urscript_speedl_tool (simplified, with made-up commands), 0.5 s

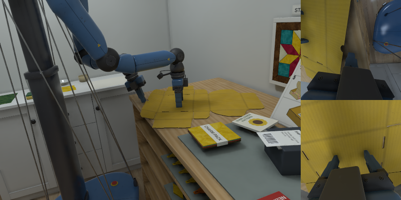R 102 404 1074, 1 100 0, -18 0 -98, 80. L -80 404 1156, 32 95 -6, -93 32 17, 0. Base. Camera 419, -4 33 94, 99 10 0

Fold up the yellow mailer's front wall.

right: speedl(in_tool([0.000, 0.000, 0.000, 0.00, 0.00, 0.00]), a=5)
right: rq_move(38)
left: speedl(in_tool([-0.005, -0.084, -0.043, 0.19, 0.01, 0.02]), a=5)
left: rq_move(255)
set_base([-0.001, 0.000, 0.001])
